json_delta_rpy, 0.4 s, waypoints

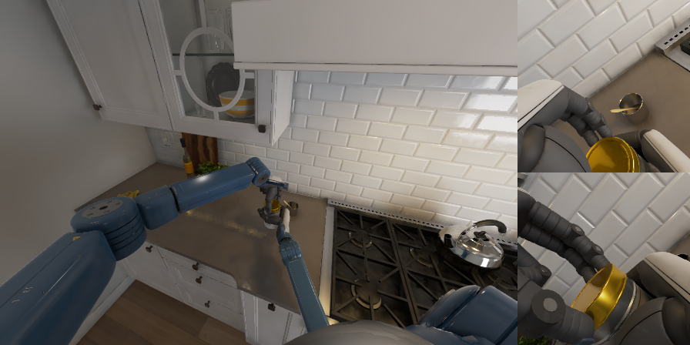R 765 -355 145, 91 40 -9, 40 -92 0, 20, tips 21 39 175, 29 89 177, 6 71 174, -18 80 172, -39 123 155. L 714 -376 211, -5 -1 -100, -67 74 3, 77, tips 21 -16 176, 33 -114 178, 8 -115 178, -15 -61 79, -31 -60 72. Camera 141 -41 820, 76 -35 -54, -41 -91 0

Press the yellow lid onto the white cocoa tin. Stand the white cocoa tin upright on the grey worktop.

{"right": {"position": {"x": 0.3, "y": 0.3, "z": 0.6}, "rotation": {"roll": -0.1, "pitch": 0.4, "yaw": 0.0}, "grip": 0.04, "thumb": {"thumb_x": 2.0, "thumb_y": 20.1, "thumb_z": -4.0}, "index": {"index_x": -0.3, "index_y": -9.2, "index_z": -1.8}, "middle": {"middle_x": 0.1, "middle_y": -1.2, "middle_z": -0.5}, "ring": {"ring_x": 0.4, "ring_y": -4.6, "ring_z": -1.4}, "little": {"little_x": 0.5, "little_y": 0.7, "little_z": 0.2}}, "left": {"position": {"x": 1.2, "y": 0.1, "z": -6.5}, "rotation": {"roll": -0.4, "pitch": -2.6, "yaw": 0.2}, "grip": 0.46, "thumb": {"thumb_x": 2.2, "thumb_y": -30.5, "thumb_z": -4.7}, "index": {"index_x": -0.6, "index_y": 14.9, "index_z": -2.4}, "middle": {"middle_x": 0.7, "middle_y": 15.9, "middle_z": -3.2}, "ring": {"ring_x": -0.3, "ring_y": -0.4, "ring_z": -0.5}, "little": {"little_x": 1.0, "little_y": 0.7, "little_z": -0.2}}}
